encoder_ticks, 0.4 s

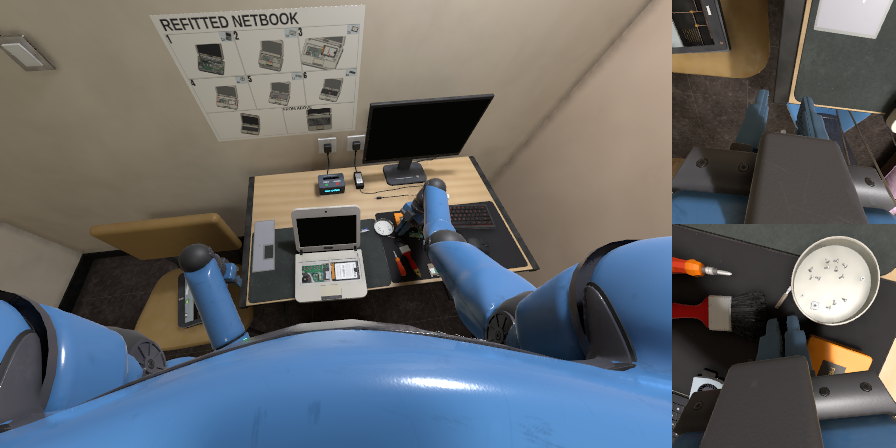R joints 20 34 40 17 -98 -139, 519 -309 775, -27 40 -88, 88 47 -5, 9. L joints 23 -12 122 0 -109 -24, 330 324 855, 0 1 -100, -1 -100 -1, 34. Torso joints 705. Base. Head -5 60. Camera 96 -6 1614, 49 -4 -87, -8 -100 0
2277,2440,2505,2238,929,469,9,2313,1911,3432,2045,802,1776,34,705,0,0,2048,1995,2733

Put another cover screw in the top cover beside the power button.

2270,2450,2495,2226,917,444,9,2313,1911,3432,2045,802,1776,34,705,0,0,2048,1995,2733
